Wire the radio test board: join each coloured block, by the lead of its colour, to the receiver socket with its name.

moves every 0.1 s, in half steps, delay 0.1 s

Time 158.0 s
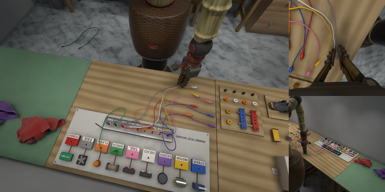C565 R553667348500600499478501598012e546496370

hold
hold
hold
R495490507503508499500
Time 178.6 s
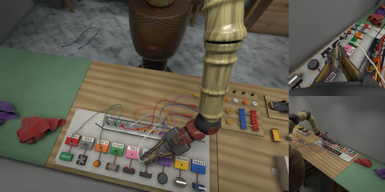C565 R502655251424550459452500588011e541538345

R501508506
R504506508
R509506508
R512506511503498499500
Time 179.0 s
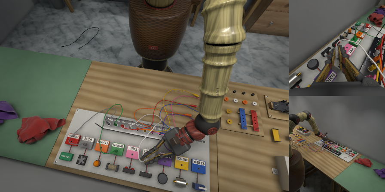C565 R502656251424549458452500588011e541539345

R515506513
R520506514504498498500
R518508512504500498500
R515510510
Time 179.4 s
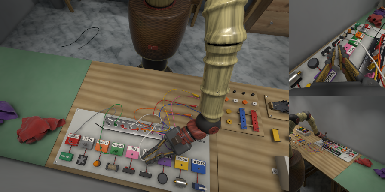C565 R504656252423548458452499588011e543539345

hold
hold
hold
hold
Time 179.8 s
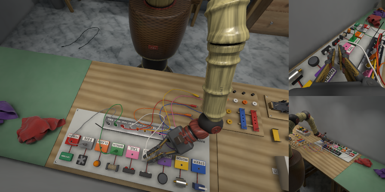C565 R505656253422548459452498588011e544540345

R504510505
R501508506
R498508506
R497506505
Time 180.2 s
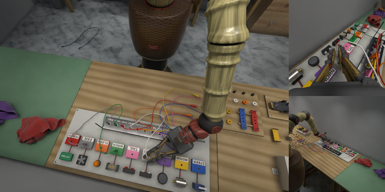C565 R505656253423548459452498588011e544540345

R498506503
R499508502
R500508500
R503508499
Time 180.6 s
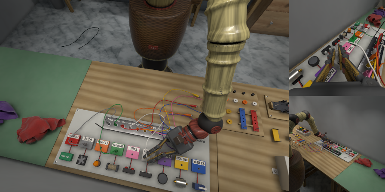C565 R505656253423549459452498588011e543539345

R504510501
R503510502
R504510505
R501512506
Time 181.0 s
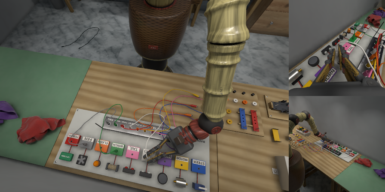C565 R505656253423549460453498588011e544540345

R499514504
R498516503
hold
hold
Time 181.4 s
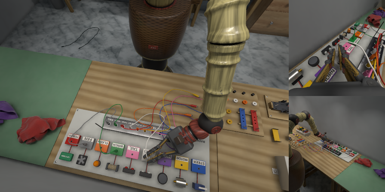C565 R505656253423549459453498588011e544540345

R499520504
R501524506
R503528507
R504530508
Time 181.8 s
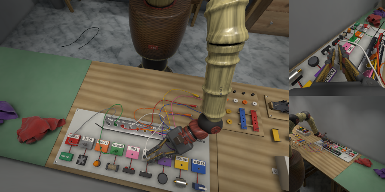C565 R505656253423548459453498588011e543541345

R503528507
R501528506
hold
R503528507
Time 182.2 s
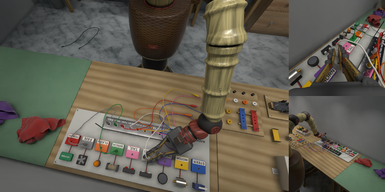C565 R505657253422548459453498588011e544542344

hold
R503528507
hold
hold
R499510504
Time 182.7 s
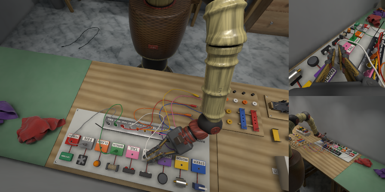C565 R505657253422547459453498588011e544542344

R499494504
R498486503
R501482503
R502478504
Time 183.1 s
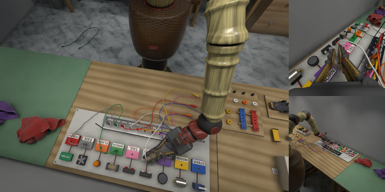C565 R505656252424550459452498588011e543539345

R500480507
hold
hold
hold
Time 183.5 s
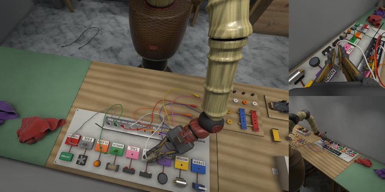C565 R505654253424550459452498588011e543536346

hold
hold
hold
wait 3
R494502501
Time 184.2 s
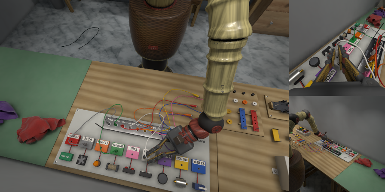C565 R505654253424550459452498588011e543536346

R492510502
R493514503
R498512503
R499508504
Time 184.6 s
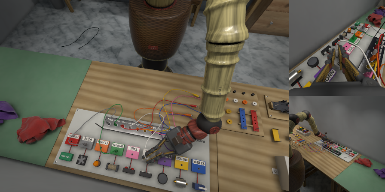C565 R504656253424550459452498588011e542538345

R501508506
R504504508
R507504507
hold
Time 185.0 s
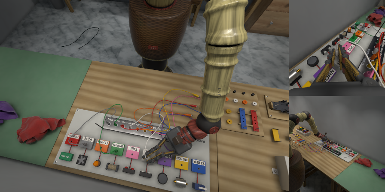C565 R504657253423549459452498588011e543540345

hold
hold
R500504507
R495506507
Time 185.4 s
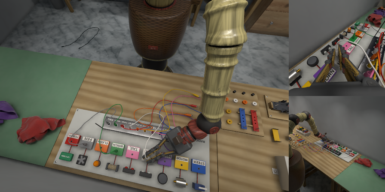C565 R504657253423548459452498588011e543540345

R495506504
hold
R499504502
R502506501
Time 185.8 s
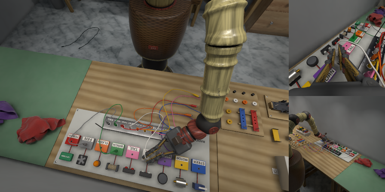C565 R504658253423549459452498588011e543540345

R503506499
R504506501
R505506503
R504506505
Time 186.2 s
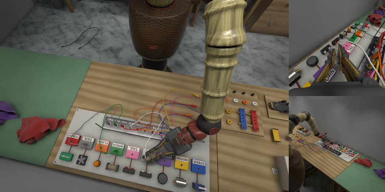C565 R504658253423549460452498588011e543541345

R501508506
R499510504
hold
R499510504
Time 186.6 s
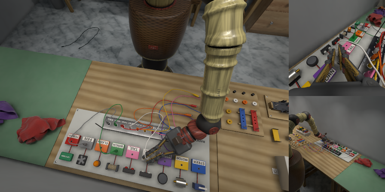C565 R504658253423549459452498588011e543541345

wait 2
R504510505
R507510507
R510512510
R512516511
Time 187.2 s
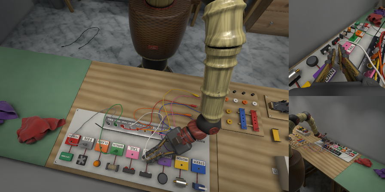C565 R504658253423548459452498588011e543542344

R510522510
R506526509
R503528507
R501528506
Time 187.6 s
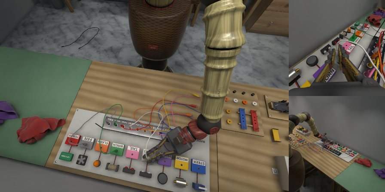C565 R504658253422547459452498588011e544543344

R503528507
R505528506
Re501500491
hold
